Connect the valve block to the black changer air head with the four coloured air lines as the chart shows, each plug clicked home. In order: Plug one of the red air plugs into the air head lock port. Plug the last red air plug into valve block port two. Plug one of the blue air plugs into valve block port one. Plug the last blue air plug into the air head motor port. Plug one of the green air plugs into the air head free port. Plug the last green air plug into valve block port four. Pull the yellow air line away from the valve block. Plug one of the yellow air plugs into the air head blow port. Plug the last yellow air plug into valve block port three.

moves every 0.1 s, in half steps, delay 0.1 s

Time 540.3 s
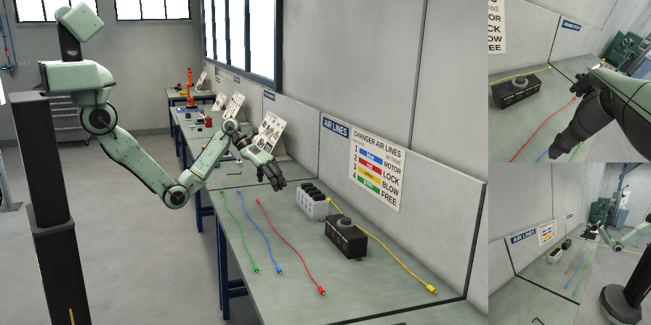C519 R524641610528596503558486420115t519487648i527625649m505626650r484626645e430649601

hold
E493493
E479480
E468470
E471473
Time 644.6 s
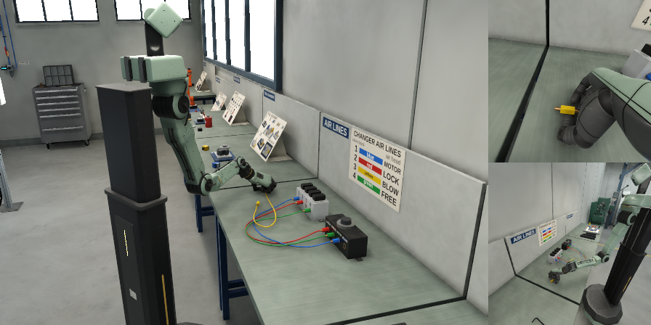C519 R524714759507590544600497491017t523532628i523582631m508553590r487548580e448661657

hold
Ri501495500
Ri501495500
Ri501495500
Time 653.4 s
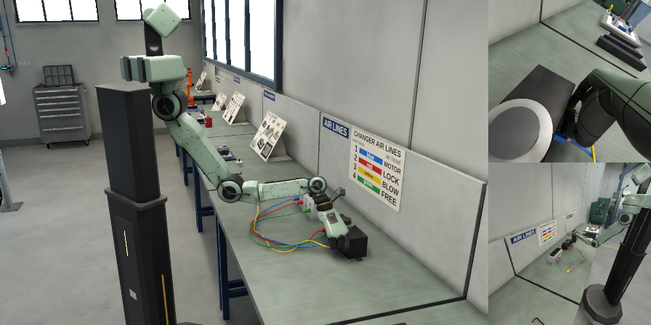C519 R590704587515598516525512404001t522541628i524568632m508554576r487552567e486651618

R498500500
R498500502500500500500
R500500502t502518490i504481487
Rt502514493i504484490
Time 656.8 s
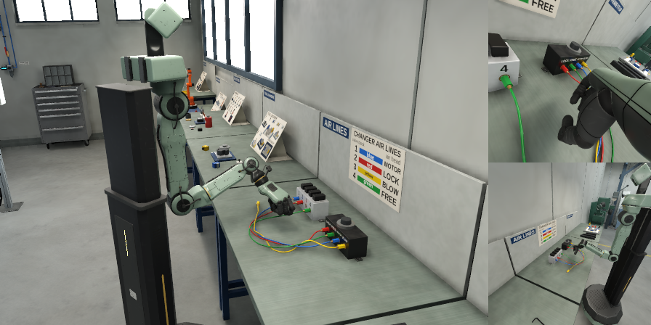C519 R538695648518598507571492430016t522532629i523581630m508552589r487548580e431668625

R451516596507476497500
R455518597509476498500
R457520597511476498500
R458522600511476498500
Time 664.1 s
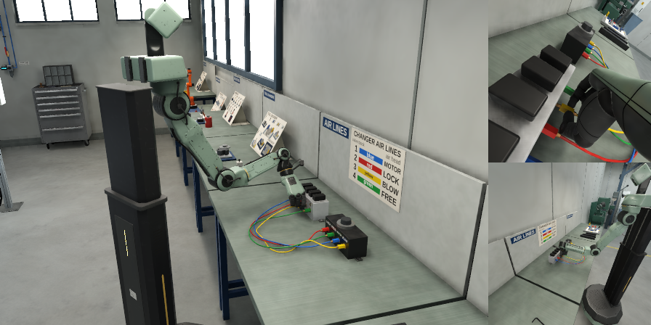C519 R562703680511599509527506404002t524540628i525568631m508554575r487552567e473654654

R510500502
R507498504t501509495i501490494
Rt502511494i501488493
Rt502513493i502486491
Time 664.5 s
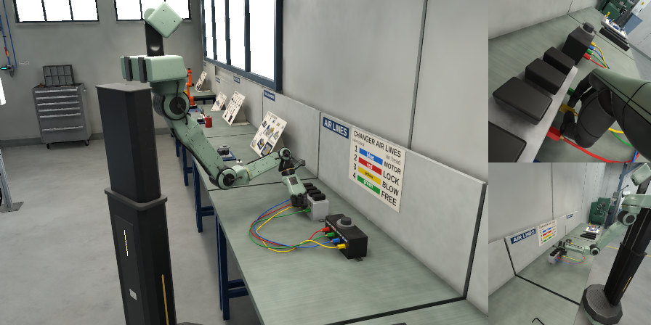C519 R564703680511599509527506404002t523540628i525568631m508554575r487552567e475653655

Rt503515492i503485490
R505500503501500496500t503518491i504482489
R519504508503500486500
R532504515505502477500i501481487
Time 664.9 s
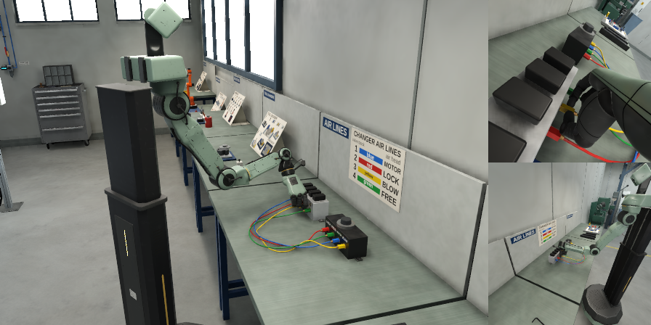C519 R564704680512599509527506404002t523540628i527569632m508554575r487552567e474653655

R528502512506502483500i504482488
R519502508504500493500
R509502504
R502502502
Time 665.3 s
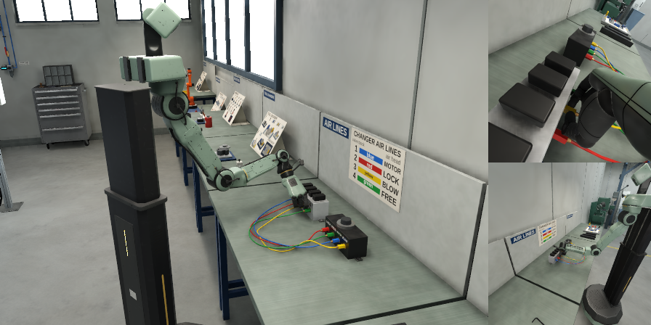C519 R567704681522597512526506404001t520541628i524569632m508554575r487552567e472654654

R498502502
R496502499
hold
hold
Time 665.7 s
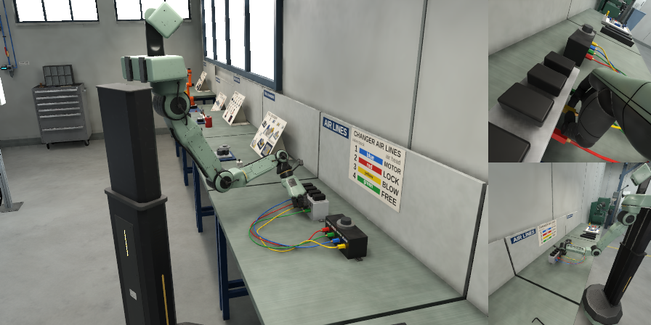C519 R567704681523597512526506404002t521541628i524569631m508554575r487552567e471655653

Rt502513493i503486491
Rt501505498i501495497
Rt500499500i500501500
hold
Rt500499500i500501500
Rt500498500i500501500
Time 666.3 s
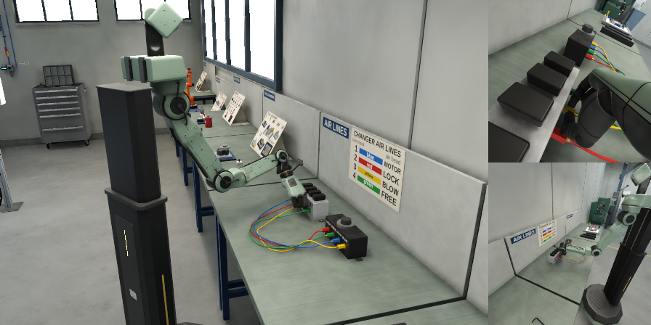C519 R566704681523597512527506404003t522540628i524569631m508554575r487552567e471655653

Rt500496500i500504500
Rt500495500i499504500
Ri499505500
Rt500497501
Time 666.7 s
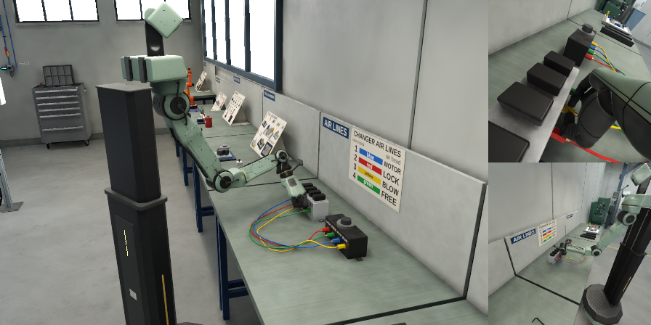C519 R566704681523597512527506404006t522538627i524571631m508554575r487552567e471655653

R500502498t499498500i499504501
R498490498
R495472497t499497500i499505501
R489452496501498496500t500499501
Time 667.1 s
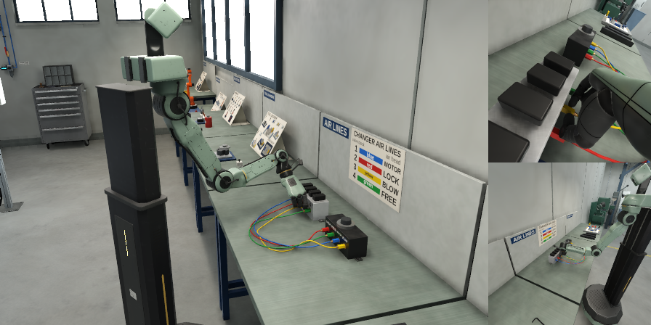C519 R566704681523597512527506404009t522536627i524572630m508554575r487552567e471655653

R481440494500498492500t501498501i500505500m500499506r500498505
R468440487501496484500t501496501i499506499m500497509r500498506
R459446483505494475500t501498500i500502499m500499510r500499506
R459454483505496475500t500496500i499503499m500500507r500499507
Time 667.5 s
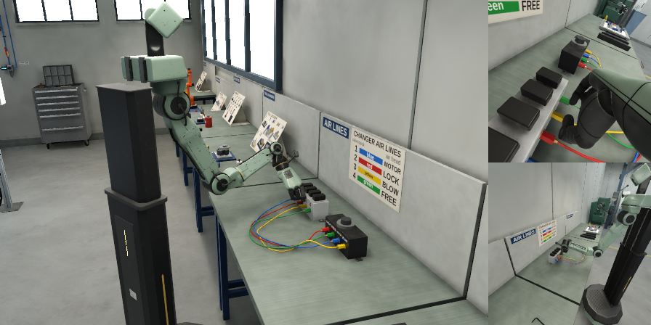C519 R562691679529595513529505404014t522533628i523579631m508553580r487551571e465658650

R464462484503496476500i500502500m500501505r500499506
R476474489504496482500t500494500i499506500r500498505
R483484492502498488500t500492502i499508500m500500502
R493492496t499492504i499508502
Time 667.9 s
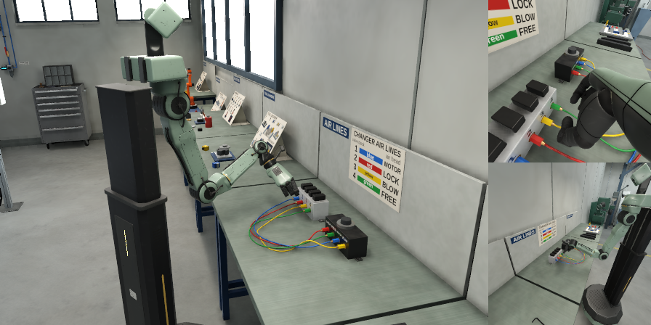C519 R555682676544588518533503406021t522528628i523583630m508553588r487549578e453663643

Rt499496502
Rt500499500
hold
hold
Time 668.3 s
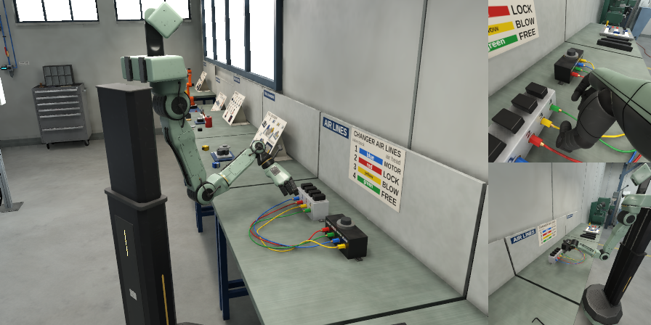C519 R554681675546587519533503406031t521522631i522591632m508553589r487548579e451664642

hold
hold
hold
hold
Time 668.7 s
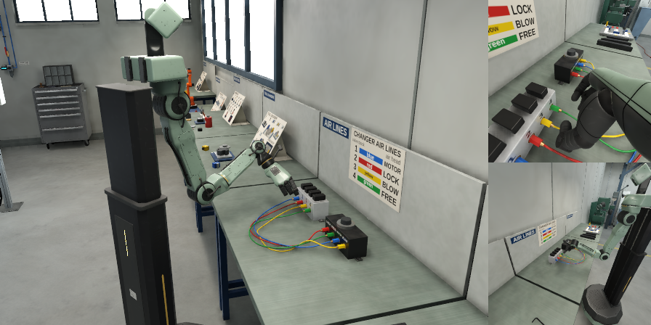C519 R554681675546587519533503406031t522522630i522591632m508553589r487548579e451664642

hold
hold
hold
hold
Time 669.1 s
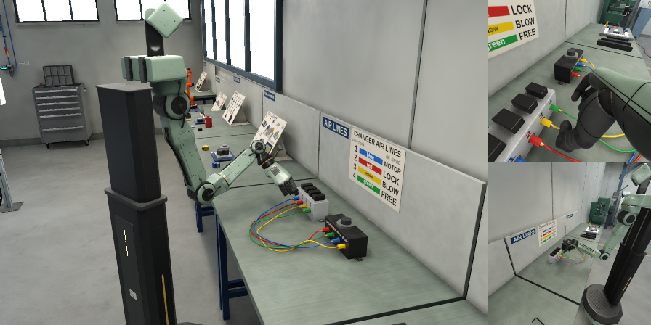C519 R554681675546587519533503406031t522522630i522591632m508553589r487548579e451664642

done
